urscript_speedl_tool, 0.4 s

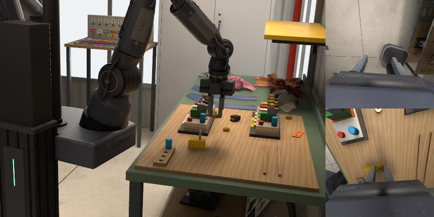R 198 436 1517, 0 100 0, 94 0 -33, 22. L -508 394 1979, -1 100 0, 96 1 -27, 70. Base. Camera 562, 1 27 96, 100 -4 0

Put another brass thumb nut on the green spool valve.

speedl(in_tool([0.233, -0.110, -0.060, 0.00, 0.00, -1.88]), a=5) # right
rq_move(217) # right
speedl(in_tool([0.001, 0.000, 0.000, 0.00, 0.00, 0.00]), a=5) # left
rq_move(93) # left
set_base([0.000, 0.000, 0.000])
